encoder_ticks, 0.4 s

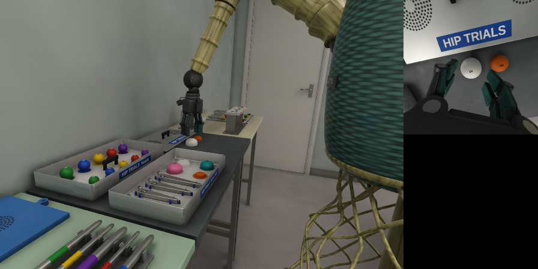R joints 134 27 -3 115 -47 -23 60, 627 -402 66, 0 0 -100, -61 -79 0, 64. Torso joints 704. Base. Camera 403 613 320, 17 -95 -25, -98 -18 4
3578,2355,2017,3353,1513,1787,2734,64,704,0,0,2048

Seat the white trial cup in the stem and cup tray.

3528,2341,2014,3339,1512,1830,2740,64,704,0,0,2048
